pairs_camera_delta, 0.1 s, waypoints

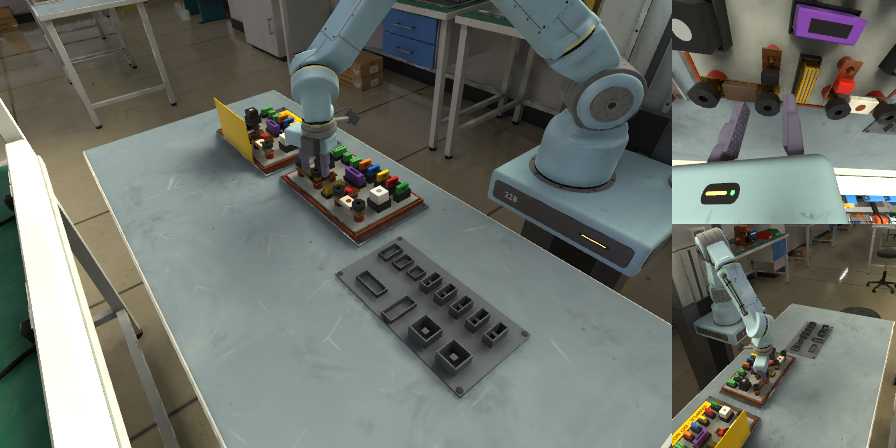R -27 -114 849, 6 75 65, 83 32 -45, 41. Base. Camera 533, -6 -76 -65

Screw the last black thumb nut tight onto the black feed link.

position x=+3 y=-5 z=+6 rotation rx=-1.9 ry=-20.4 rz=-18.2 | base forward=+0 left=+0 turn_left=+0.0
